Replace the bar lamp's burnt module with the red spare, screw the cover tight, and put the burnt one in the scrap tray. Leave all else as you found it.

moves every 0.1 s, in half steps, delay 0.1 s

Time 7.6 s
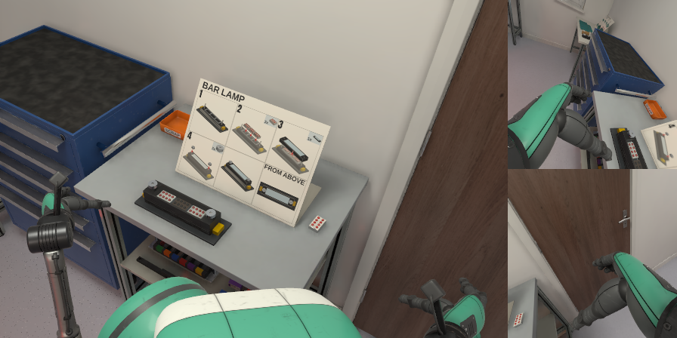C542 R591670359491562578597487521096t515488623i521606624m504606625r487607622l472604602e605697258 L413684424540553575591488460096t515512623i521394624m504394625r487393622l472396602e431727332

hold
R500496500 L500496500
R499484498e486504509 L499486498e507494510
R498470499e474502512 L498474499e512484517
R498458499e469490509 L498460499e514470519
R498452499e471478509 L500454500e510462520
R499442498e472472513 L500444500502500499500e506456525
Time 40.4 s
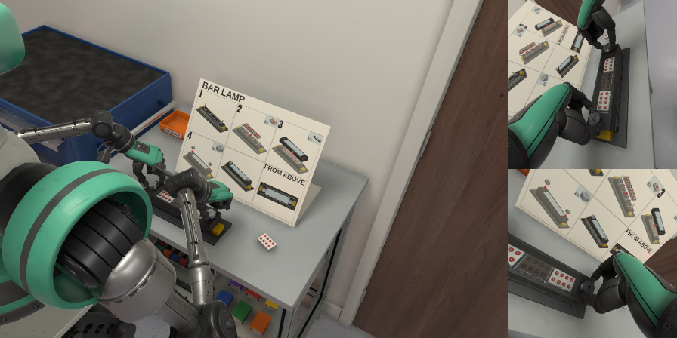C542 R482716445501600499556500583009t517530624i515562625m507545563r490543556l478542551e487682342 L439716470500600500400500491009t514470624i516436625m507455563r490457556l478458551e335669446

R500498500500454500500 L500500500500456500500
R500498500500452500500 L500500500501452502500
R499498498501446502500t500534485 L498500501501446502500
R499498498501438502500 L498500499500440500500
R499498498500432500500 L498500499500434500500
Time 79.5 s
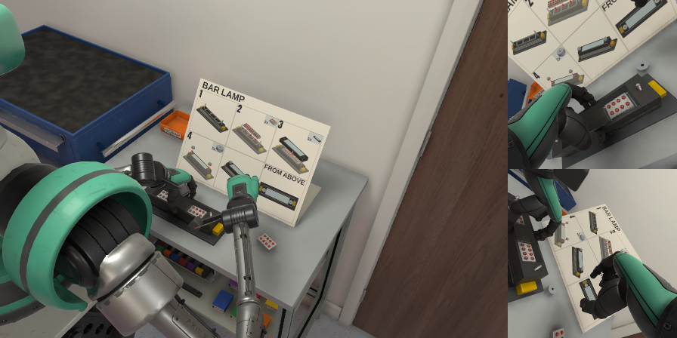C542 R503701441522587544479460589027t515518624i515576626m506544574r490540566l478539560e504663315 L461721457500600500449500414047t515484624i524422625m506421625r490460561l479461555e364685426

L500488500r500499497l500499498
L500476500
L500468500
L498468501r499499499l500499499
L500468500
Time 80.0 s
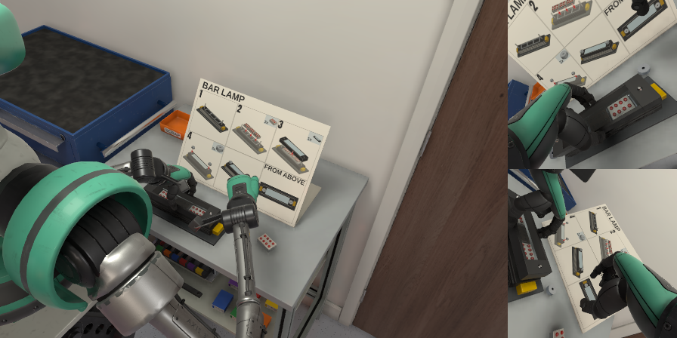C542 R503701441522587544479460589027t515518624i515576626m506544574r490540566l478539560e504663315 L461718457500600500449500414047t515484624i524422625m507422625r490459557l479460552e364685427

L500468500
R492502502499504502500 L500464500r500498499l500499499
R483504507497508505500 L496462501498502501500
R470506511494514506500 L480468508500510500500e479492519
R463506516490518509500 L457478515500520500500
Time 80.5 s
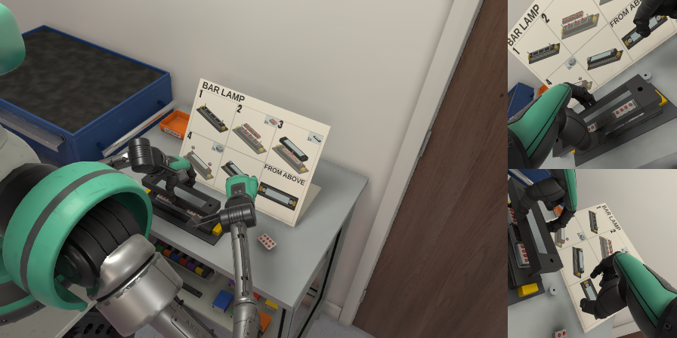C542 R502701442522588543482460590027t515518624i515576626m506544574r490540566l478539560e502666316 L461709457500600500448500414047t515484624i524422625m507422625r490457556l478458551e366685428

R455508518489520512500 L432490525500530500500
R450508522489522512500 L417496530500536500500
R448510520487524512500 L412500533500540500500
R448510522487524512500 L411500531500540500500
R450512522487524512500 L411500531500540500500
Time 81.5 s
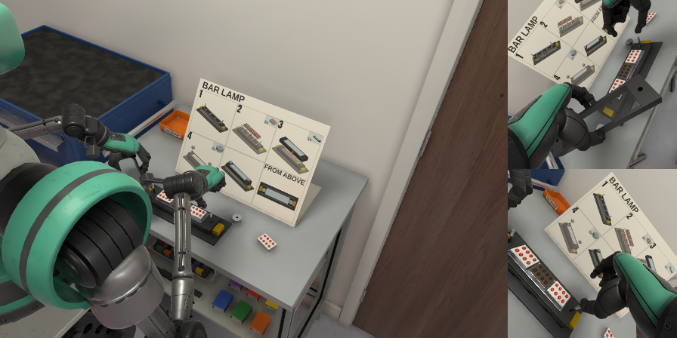C542 R478707451513598517525480595027t515518624i515576626m506544574r490540566l478539560e474687338 L424707471500600500409500458047t515484624i524422625m507422625r490457556l478458551e320666439

R452510521487522512500e485502555 L476498510498510501500
R454510520487522512500e496496554
R457508517489520512500e498494549 L500498500500500500500t505458486i498523495
R463508516491518511500e501492544
R470506511492514509500e502494535
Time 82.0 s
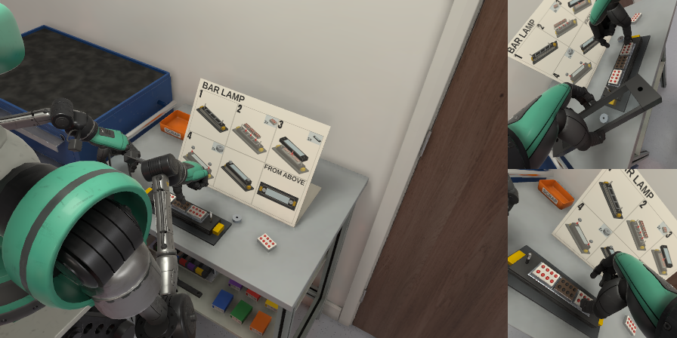C542 R465709456504600504545494589027t515518624i515576626m506544574r490540566l478539560e469688352 L417707473500600500405500467047t515484624i524422625m507422625r490457556l478458551e314659440

R478504509495510506500e502494527
R489502504497506503500e500498515
R496500501
hold
hold
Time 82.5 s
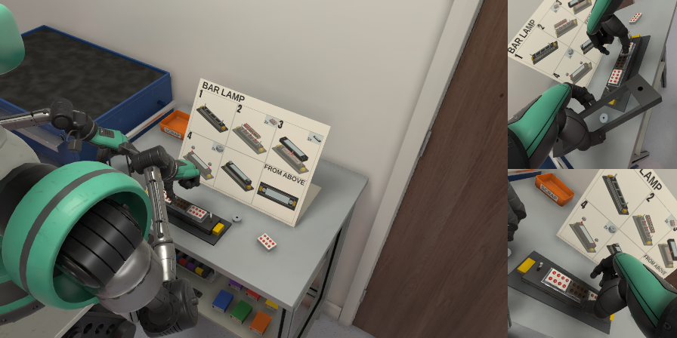C542 R460711458500600500552500585027t515518624i515576626m506544574r490540566l478539560e470687357 L417707473500600500406500467047t516484625i524422625m507422625r490457556l478458551e314659440

hold
R500514500e516496497
R500530500e529492498
R500536500e528492496
R500530500e520494496
R500524500e511498496
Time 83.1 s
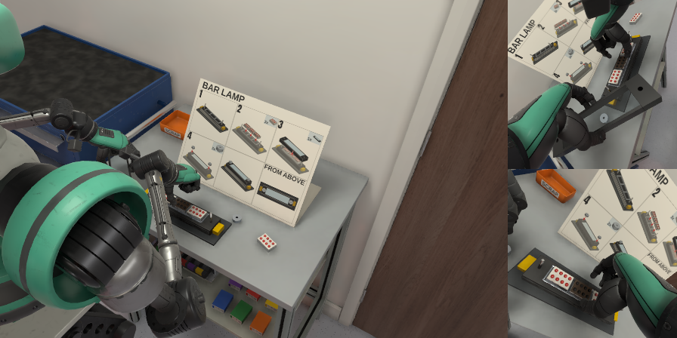C542 R460715458500600500552500585027t515518624i515576626m506544574r490540566l478539560e474686357 L417707473500600500406500467047t516484625i524422625m507422625r490457556l478458551e314659440

R500522500
R500524500
R500522500
hold
hold
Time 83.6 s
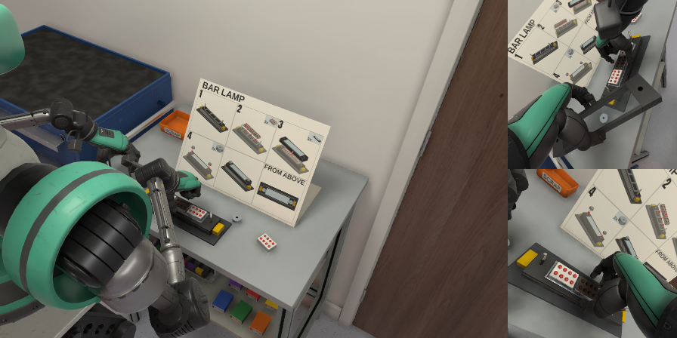C542 R460721458500600500552500586027t515518624i515576626m506544574r490540566l478539560e475686356 L417707473500600500406500467047t516484625i524422625m507422625r490457556l478458551e314659440

hold
R500500500t501505500i500495500
hold
Rt500505500i500495500
Rt500504500i500494500 Lt505457485m498521494
Rt500504500
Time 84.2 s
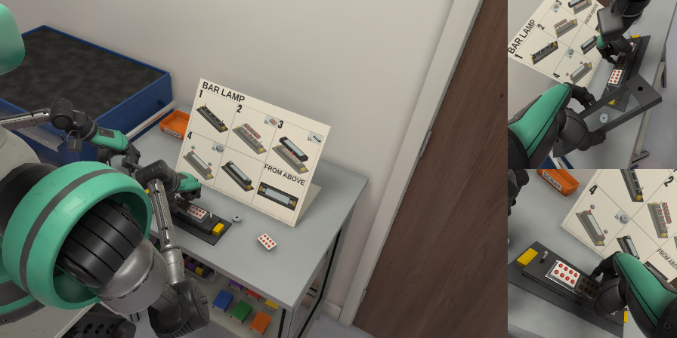C542 R460722458500600500552500586020t515523624i515571626m506544574r490540566l478539560e475686356 L417707473500600500406500467047t516484625i524422625m507422625r490457556l478458551e314659440

Rt500504500i500494500
Rt500499500i500498500
Rt500506499i500492498m500500499r500500499l501500499
Rt501514496i502486495m500500497r500500497l501500497
Rt502519495i503482494
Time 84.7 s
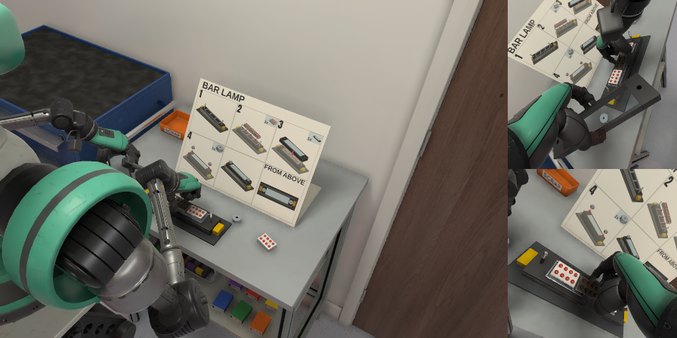C542 R460722458500600500552500586016t515524625i515567626m506544574r490540566l479539559e475686356 L417707473500600500406500467047t516484625i524422625m506422625r490457556l478458551e314659440

Rm500500497r500500497l501500497
Rt501519495i502483495m500500497r500500497l501500497
Rm500500497
Rm500500497r500500497l500500498
hold
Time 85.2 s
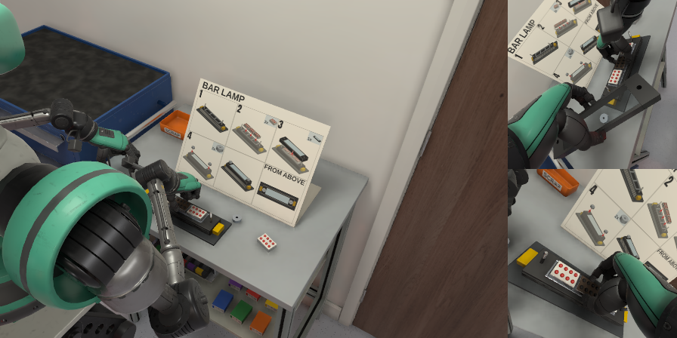C542 R460722458500600500552500586014t515526624i516566625m506544569r491540561l480539555e475686356 L417707473500600500406500467047t516484625i524422625m506422625r490457556l478458551e314659440

R500496500t502518495i502482494m500500497r499501497l500501498
R500490500
R500480500m500500497
R499470498m500500497r500501498l500501499 Lt503458485m500520494
R500462500499498498500
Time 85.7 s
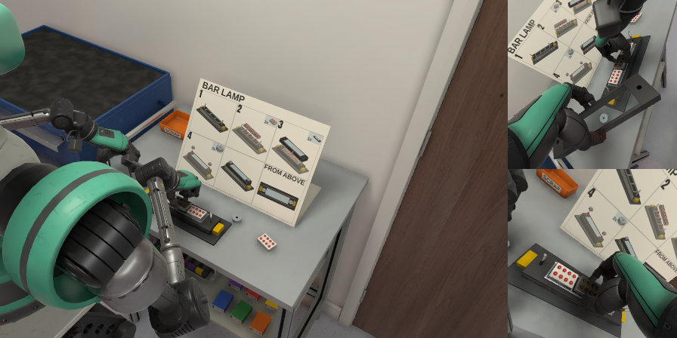C542 R461720458500600500552500585014t515526624i515566625m506544564r490541558l479540552e475686356 L417707473500600500406500467047t516484625i524422625m506422625r490457556l478458551e314659440

R501454504500496500500
R504452507500492500500m500501500r500502499l500501499
R511458515500482500500
R518470524500470500500
R521476529500462500500
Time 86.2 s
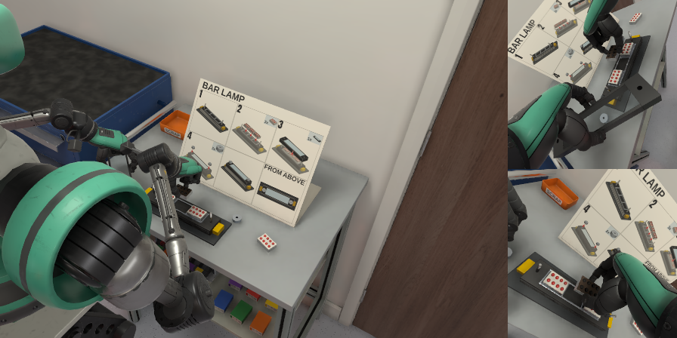C542 R462709460500600500544500590014t515526624i515566625m506545563r490543556l478542551e477684359 L417707473500600500406500467047t516484624i524422625m507422625r490457556l478458551e314659440

R521480529500460500500
R518482526500462500500
R512486519501462502500
R507492510501460502500
R503498503500460500500
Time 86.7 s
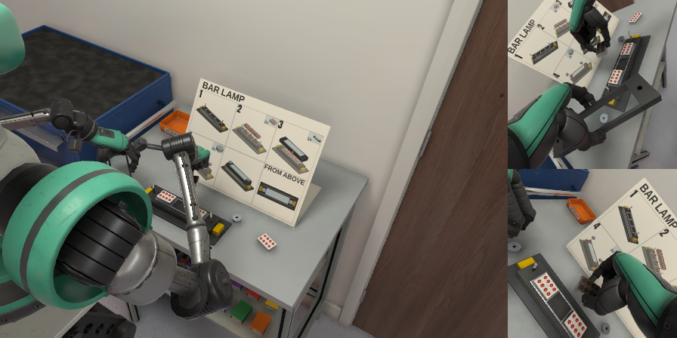C542 R466705466500600500511500599014t515526624i515566625m506545563r490543556l478542551e485680363 L417707473500600500406500467047t516484624i524422625m507422625r490457556l478458551e314659440

R502500501500460500500
R501502504500462500500
R510514514501462502500
R519532521501460502500
R525540528498460501500
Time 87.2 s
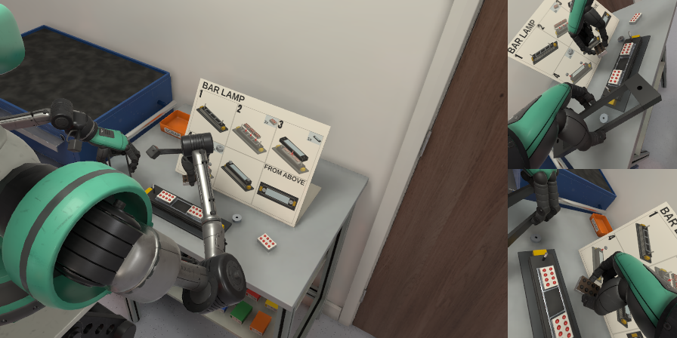C542 R467707468500600500477500597014t515526624i515566625m506545563r490543556l478542551e491676364 L417707473500600500406500467047t516484624i524422625m507422625r490457556l478458551e314659440

R526540530500462500500
R523540527501468502500
R518544518501476502500
R509552508500486500500
R502556501
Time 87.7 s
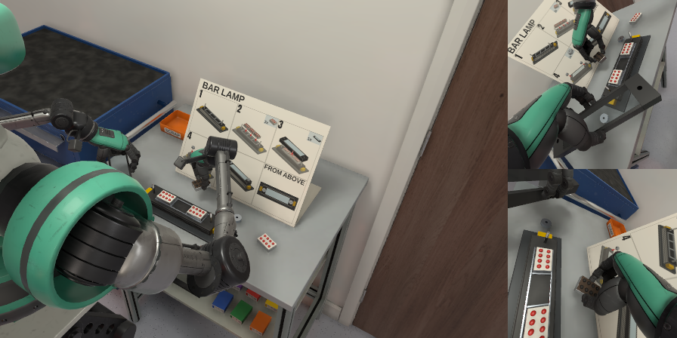C542 R473718475500600499451501587014t515526624i515566625m506545563r490543556l478542551e492672371 L417707473500600500406500467047t516484624i524422625m507422625r490457556l478458551e314659440

R499550498
R500536500502500499500
R500526500
R500520500
hold
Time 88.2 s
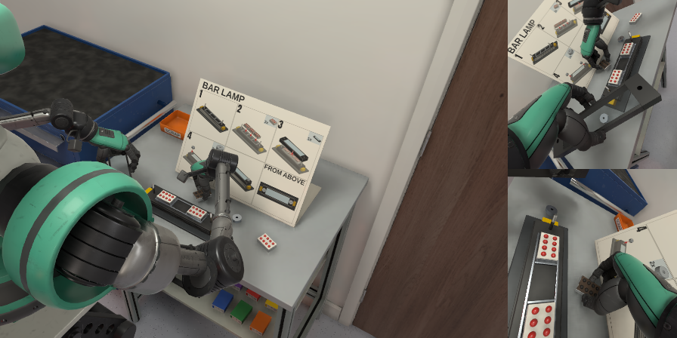C542 R473728475500600500450500586014t515526624i515566625m506545563r490543556l478542551e489673372 L417707473500600500406500467047t516484624i524422625m507422625r490457556l478458551e314659440

Lt502458485
hold
hold
R500500500t501514496i502487496
Rt500505499i501495499
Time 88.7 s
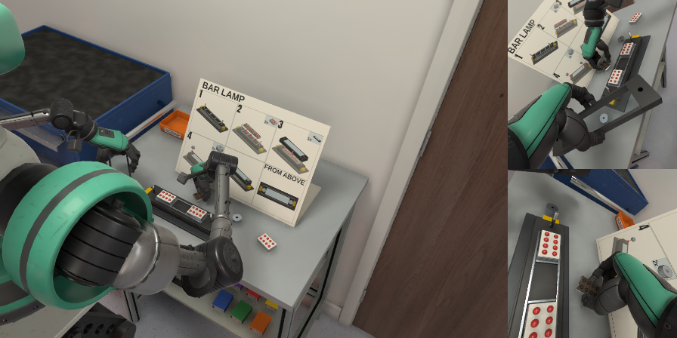C542 R473729475500600500450500586014t515526624i515566625m506545563r490543556l478542551e489673372 L417707473500600500406500467047t514484624i524422625m507422625r490457556l478458551e314659440

Rt500499500i500501500
Rt500499500i500501500
Rt500498500i500501500
Rt500498500i500502500
Rt500495500i500506500m500499502r500499501l500499501
Rt500494500i500508500m500499505r500499502l501497503 Lt505458486i497523495
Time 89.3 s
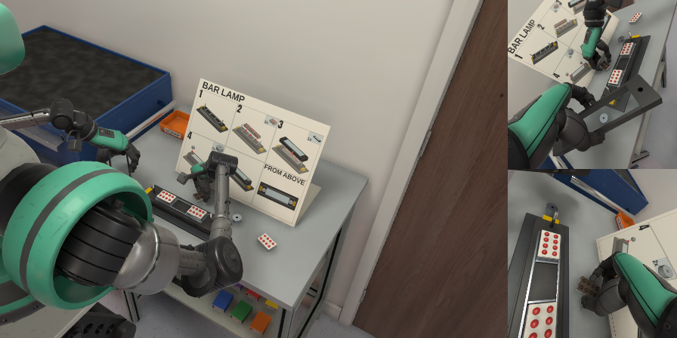C542 R473729475500600500450500586019t515523624i515569625m506545563r490543556l478542551e489673372 L417707473500600500406500467047t514484624i524422625m507422625r490457556l478458551e314659440

Rm500498507r500498506l500499504
Rm500499507r500499504l500499503
Rm500500505r500499507l500500505
Rm500501504
R499496498r500499503l501500504
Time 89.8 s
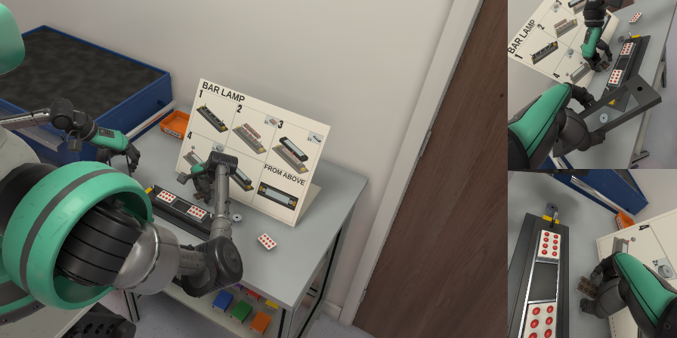C542 R473729475500600500450500586027t515518624i515576625m506543572r490541563l478539557e489673372 L417707473500600500406500467047t515484624i523422625m507422625r490457556l478458551e314659440

R501478498m500500501r500500501
R503458497500502500500r500500501
R512446490500508500500
R523450480500516500500
R543458464500526500500
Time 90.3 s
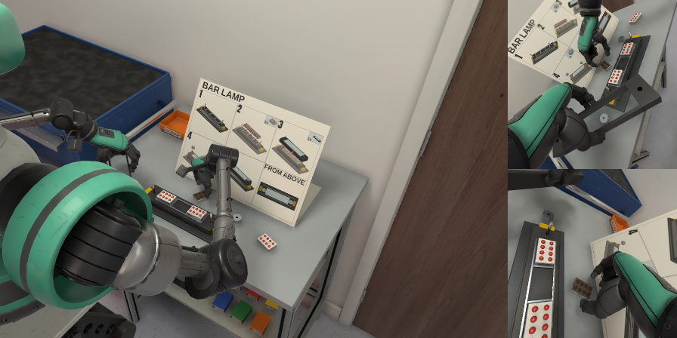C542 R474721473500600500453500588028t515518624i515576625m506544574r490540566l479539560e491673370 L417707473500600500406500467047t515484624i523422625m507422625r490457556l478458551e314659440

R554464452500536500500
R562468443500540500500
R562470443500542500500
R561472448498540501500
R555476454498540501500
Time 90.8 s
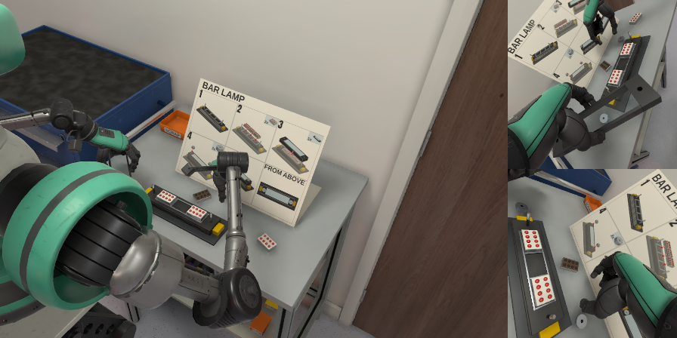C542 R489713461500600501483500599028t515518624i515576625m506544574r490540566l479539560e498674355 L417707473500600500406500467047t515484624i523422625m507422625r490457556l478458551e314659440

R541484464500540500500
R529492472500542500500
R523496478500542500500e494506481
R521496481498540501500 Lt505458485
R522498483499540498500
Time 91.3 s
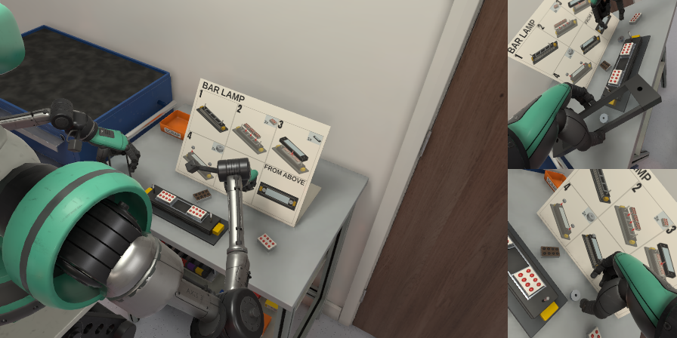C542 R498710453500600501519500598028t515518624i515576625m506544574r490540566l479539560e498675346 L417707473500600500406500467047t515484624i523422625m507422625r490457556l478458551e314659440

R523502480499540498500
R535508470500542500500
R548516460500542500500
R559522455500540500500
R561526454499540498500
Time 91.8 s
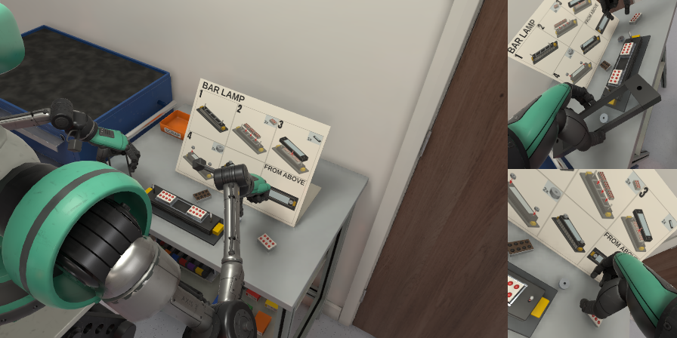C542 R507712446500600501552500585028t515518624i515576625m506544574r490540566l479539560e496677341 L417707473500600500406500467047t516484624i523422625m507422625r490457556l478458551e314659440

R560526457498538499500
R553526461498536499500i500499500
R543520470500530500500
R531512478500522500500
R517506486
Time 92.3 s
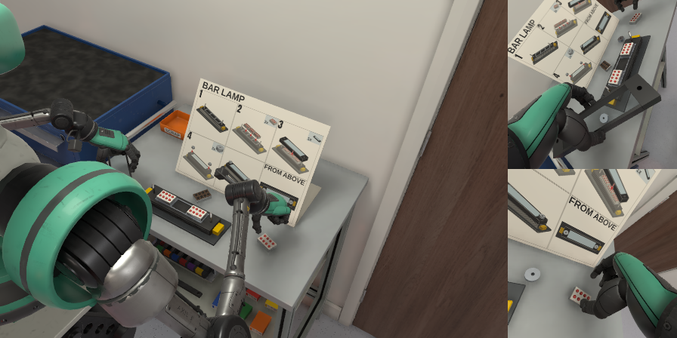C542 R520718436499600500575500566027t515518624i515576625m506544574r490540566l479539560e493678335 L417707473500600500406500467047t516484624i523422625m507422625r490457556l478458551e314659440

R506502494499504498500
hold
hold
hold
R497514497
R493528492
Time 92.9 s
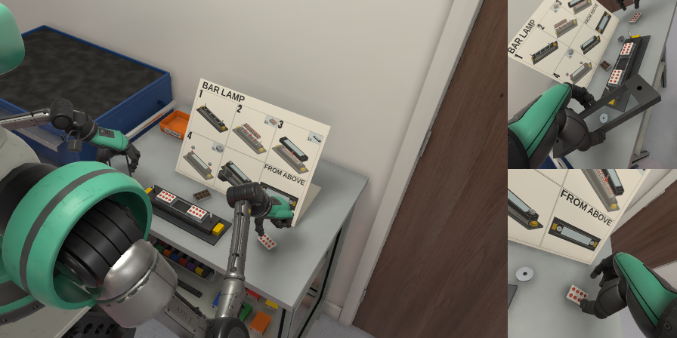C542 R521718435500600500577500563027t515518624i515576625m506544574r490540566l479539560e493678335 L417707473500600500406500467047t516484624i523422625m507422625r490457556l478458551e314659440

R493534490
R494530494
R497526497
R498524499
R499522498
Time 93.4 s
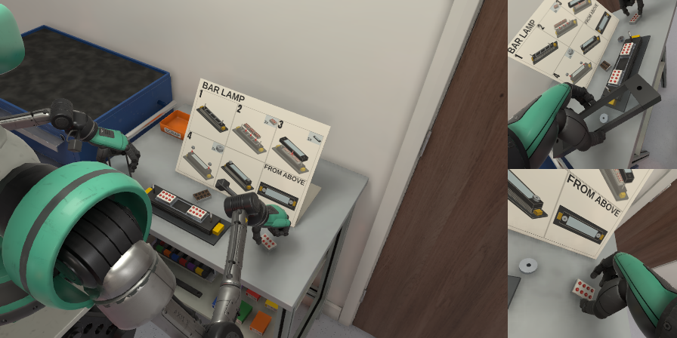C542 R520725434500600500577500563027t515518624i515576625m506544574r490540566l479539560e491680333 L417707473500600500406500467047t516484624i523422625m507422625r490457556l478458551e314659440

R499522498
R499514498
hold
hold
Rt500503500i500497500
Rt500505500i500495500
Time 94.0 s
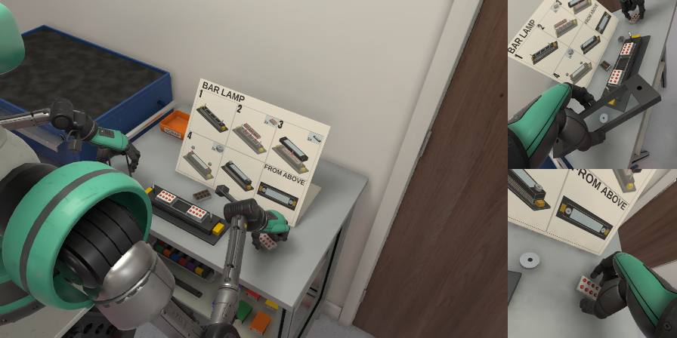C542 R520729433500600500577500563027t515518624i515576625m506544574r490540566l479539560e490680333 L417707473500600500406500467047t516484624i523422625m507422625r490457556l478458551e314659440

Ri500495500
Rt500504500i500495500
R500500500t500504500i500495500
Rt500504500i500495500
Rt500504500i500494500
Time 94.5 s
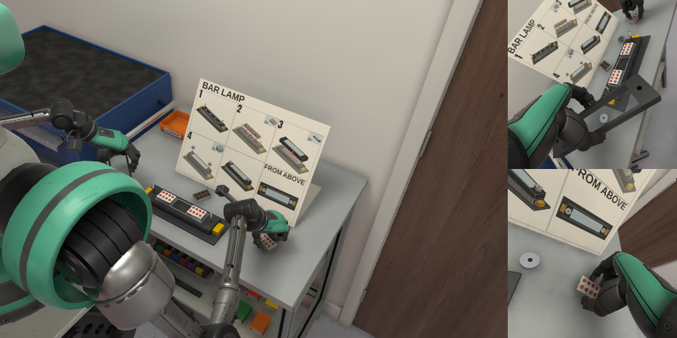C542 R520729433500600500577500563018t515524624i515569626m506543574r490540566l479539560e490680333 L417707473500600500406500467047t516484624i523422625m507422625r490457556l478458551e314659440

Rt500501500i500498500
Rt501507498i501492498m500500499r500500499l500500499
Rt501515496i502485495m500500497r500500497l500500497
Rt502519495i503482494
Rm500500497r500500497l501500497
Rt502520494i503482494m500500497r500500497
Rm500500497l501501498
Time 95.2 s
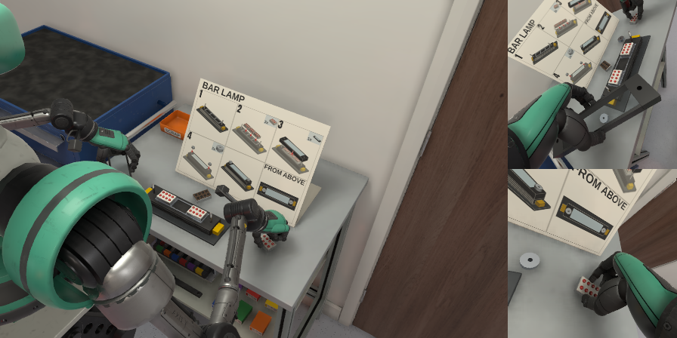C542 R520730433500600500577500563014t515526624i516565625m507544571r490540563l479539556e490680333 L417707473500600500406500467047t516484624i523422625m507422625r490457556l478458551e314659440

Rm500500497r500500497l500500498
Lt503458485
R500488500t501518495m500500497r499500497l500500498
R500470500e512492498
R497456503t502519495m500500497r500501498l500501498
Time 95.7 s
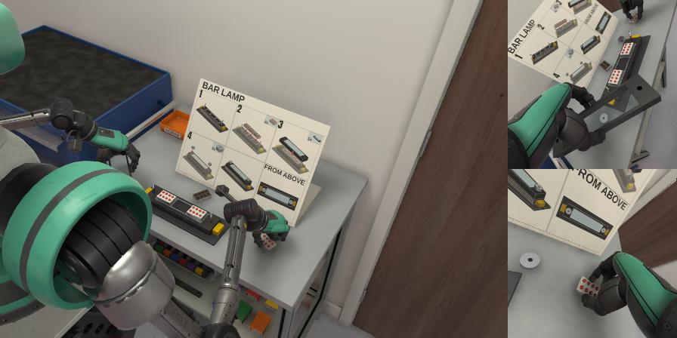C542 R520729433500600500577500563013t515526624i516565625m507544566r490540559l479540553e490680333 L417707473500600500406500467047t515484624i523422625m507422625r490457556l478458551e314659440

R487450506
R470450518500496500500
R445452532498492501500m500501499r499501499l500501499
R427454541498490501500
R418452546498488501500
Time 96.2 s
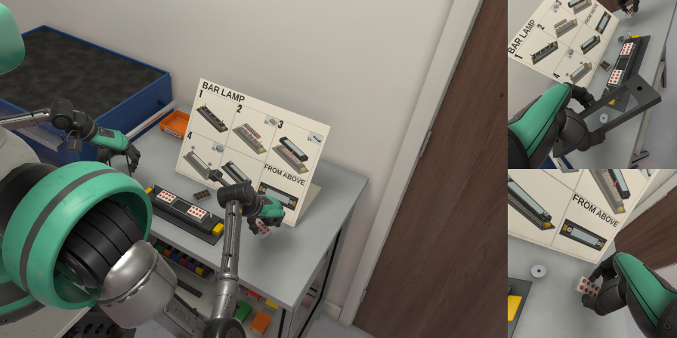C542 R514717437500600500576500565014t515526624i516565625m507544563r490541557l478541551e491680336 L417707473500600500406500467047t515484624i523422625m507422625r490457556l478458551e314659440

R412454546498486501500r500502499
R407460545500484500500
R403468540499482498500
R401474539499480498500e481506546
R398486535500480500500e477506542
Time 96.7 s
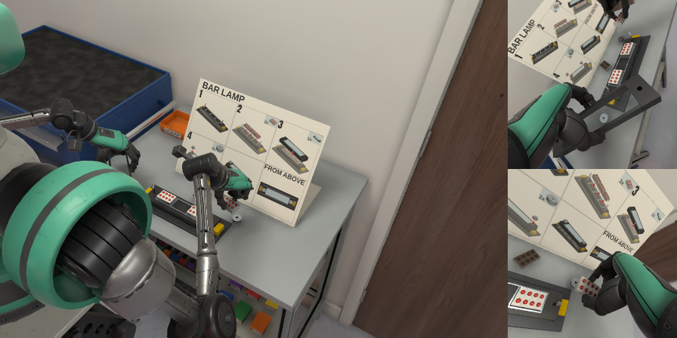C542 R492707448501600499567500574014t515526624i516565625m507545563r490543556l478542551e486682348 L417707473500600500406500467047t515484624i523422625m507422625r490457556l478458551e314659440

R397502534501482502500e471508536
R402516528501484502500
R410520526501486502500
R429522520501490502500
R452528513501494502500
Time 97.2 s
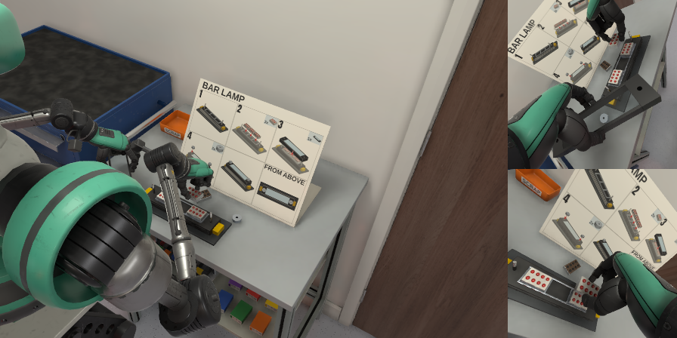C542 R467708456501600499555500583014t515526624i516565625m507545563r490543556l478542551e479684358 L417707473500600500406500467047t515484624i523422625m507422625r490457556l478458551e314659440

R475534506502496501500
R490538501
R499532498
hold
hold
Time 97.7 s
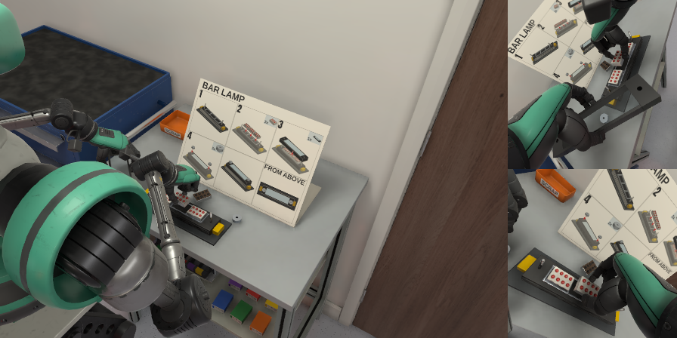C542 R460716458500600500552500585014t515526624i516565625m507545563r490543556l478542551e475685357 L417707473500600500406500467047t515484624i523422625m507422625r490457556l478458551e314659440

hold
hold
R501502502
R501506502500498500500
R499508502
R500508500
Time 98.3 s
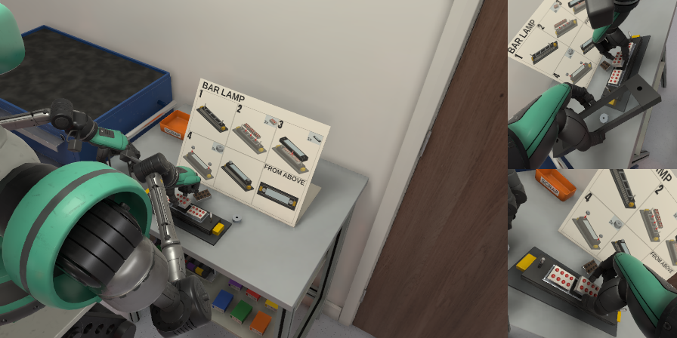C542 R460717458500600500552500585014t515526624i516565625m507545563r490543556l478542551e475685357 L417707473500600500406500467047t515484624i523422625m507422625r490457556l478458551e314659440

R500508500
R500510500
R500510500
R499510498
R499508498
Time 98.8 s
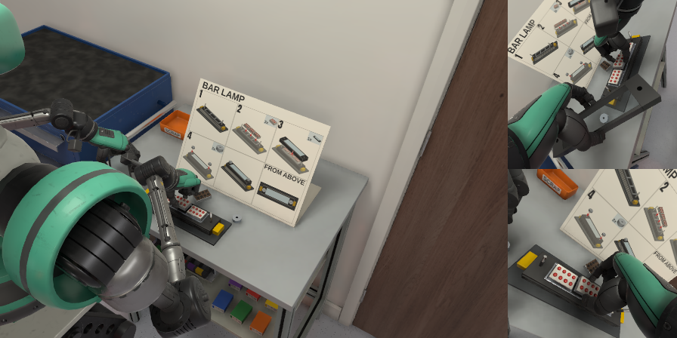C542 R460720458500600500552500586014t515526624i516565625m507545563r490543556l478542551e475686357 L417707473500600500406500467047t515484624i523422625m507422625r490457556l478458551e314659440

R500510500
R500510500
R500510500
R500506500
hold
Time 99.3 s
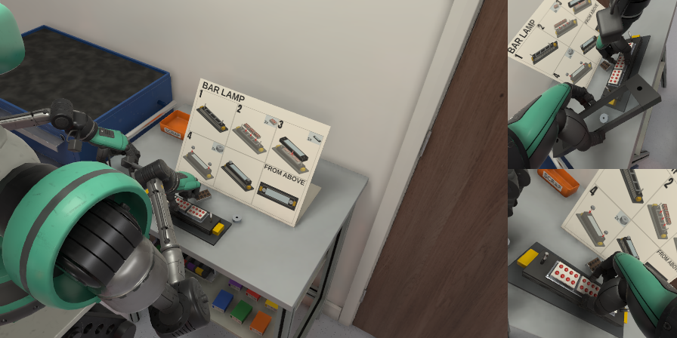C542 R460722458500600500552500586014t515526624i516565625m507545563r490543556l478542551e475686356 L417707473500600500406500467047t515484624i523422625m507422625r490457556l478458551e314659440

R500500500
hold
R500500500
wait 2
Rt503519495
Rt502510498i501491498
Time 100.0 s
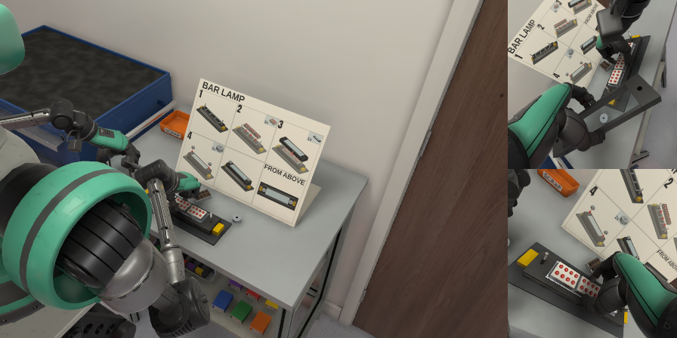C542 R460722458500600500552500586014t515526624i516565625m507545563r490543556l478542551e475686356 L417707473500600500406500467047t515484624i523422625m507422625r490457556l478458551e314659440

Rt499500500i500499500
Rt500499500i500501500
Rt500499500i500501500
Rt500498500i500502500
Rt500498500i500502500
Rt500494500i500507500m500499504r500498504l500499503 Li499523495m499521493
Rt500495500m500498507
Rm500499508r500498507l501498506
Rm500500506l500499503
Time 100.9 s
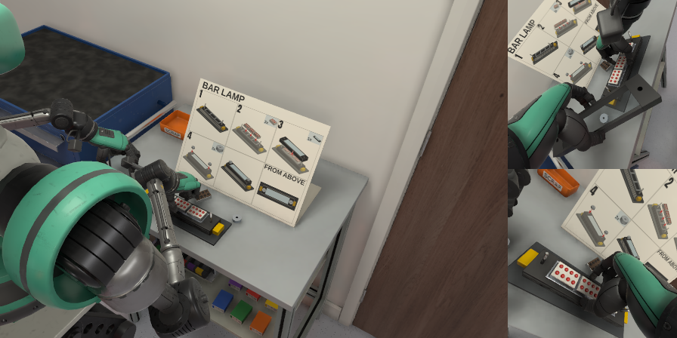C542 R460722458500600500552500586024t515519624i515573626m507543567r490541559l478541553e475686356 L417707473500600500406500467047t515484624i525422625m507422625r490457556l478458551e314659440

Rm500501504r500500504l500500503
Rr500500502l500500502
R500488500m500500502r500500502
R500468500l501500502
R504450499500498500500r500500501
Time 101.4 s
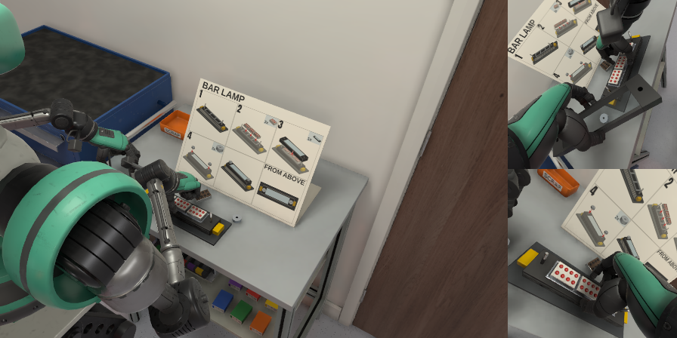C542 R460722458500600500552500586026t515518624i515575626m507544574r490541565l478539558e475686356 L417707473500600500406500467047t515484624i525422625m507422625r490457556l478458551e314659440

R511444496498494501500l501500501
R527450494498484501500 L508496498500498500500
R547462490500472500500 L519492492500492500500
R562474485500464500500i499501500 L536488487500486500500
R568476483500460500500 L549484481500482500500
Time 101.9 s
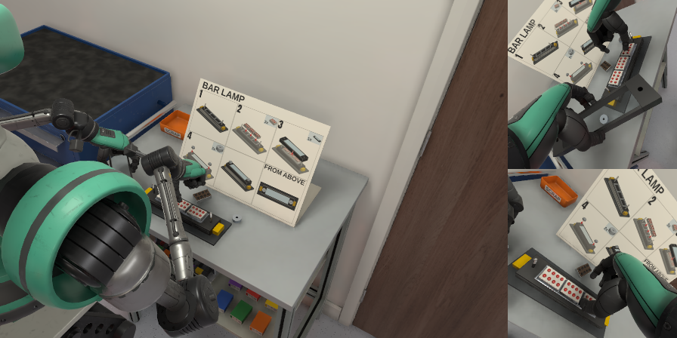C542 R465710457500600500542500591026t515518624i515575626m507543574r490541566l479539559e480684356 L419706473500600500406500465047t515484624i525422625m507422625r490457556l478458551e316661440

R564480485500460500500i500501500 L561480475500478500500
R553486490500460500500 L569478473500474500500
R543494491499460502500 L573480473500470500500
R538498493499460502500 L572482474500468500500t505458485
R536504493500460500500 L568486475502470499500
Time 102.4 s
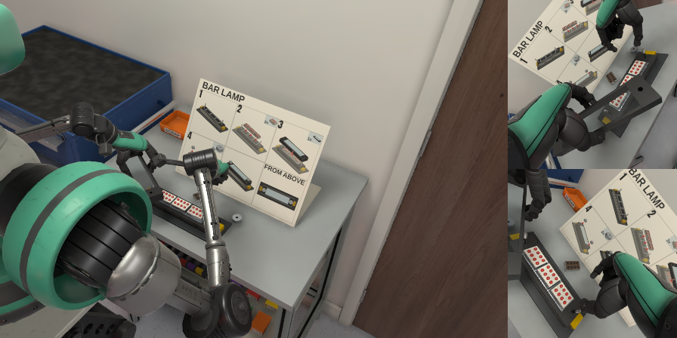C542 R479706454500600499509500600027t515518624i515576626m507543574r490541566l479539559e494677349 L434702467500600500415500447047t515484624i525422625m507422625r490457556l478458551e332672439

R534510494500460500500 L567490473502470499500
R538518495500460500500 L565496474500470500500
R546530499501460502500 L562502477500470500500
R550542499501460502500 L557510481500472500500
R548546500500462500500 L551516482500472500500
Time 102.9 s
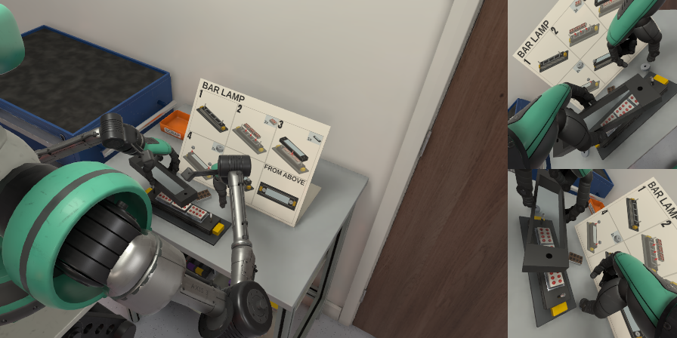C542 R489710453500600499474501596027t515518624i515576626m507543574r490541566l479539559e502671347 L450701461500600500433500426047t515484624i525422625m507422625r490457556l478458551e353681436

R540540500500468500500 L541516485500476500500
R530528501500476500500 L532514488500480500500
R518518499500484500500 L520516492502488499500
L513520494502494499500
L505524496500498500500
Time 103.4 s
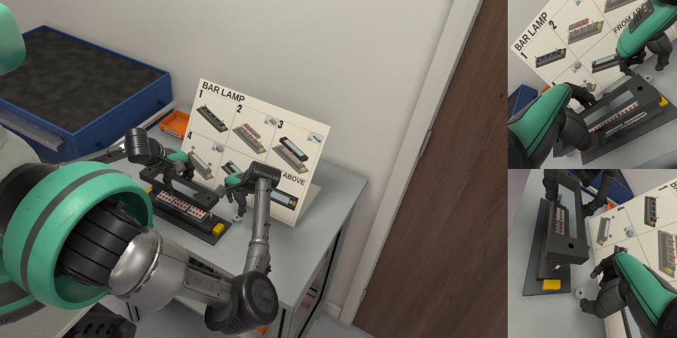C542 R499718453500600500451500587027t515518624i515576626m507543574r490541566l479539559e504669350 L460705458500600500448500414047t516484624i525422625m507422625r490457556l478458551e366683431

L501524498
L499518498
L500508500
L500500500
hold
